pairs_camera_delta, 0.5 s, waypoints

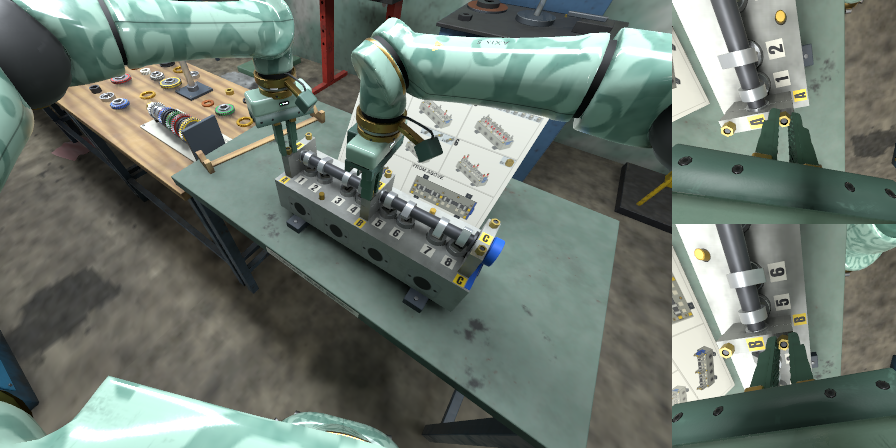R 62 -63 491, -1 61 79, -55 66 -52, 12. L -101 -161 567, 0 61 79, -88 37 -29, 12. Base. Head 12 52. Camera 532, 0 -61 -79

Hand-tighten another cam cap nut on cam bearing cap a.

R: position x=+1 y=-1 z=-1 rotation rx=-0.1 ry=+10.1 rz=+13.0 grip=-12 | L: position x=+0 y=+1 z=-1 rotation rx=+0.0 ry=+10.3 rz=+13.3 grip=-12 | base forward=+0 left=+0 turn_left=+0.0 | head pan=-0.2 tilt=+0.0
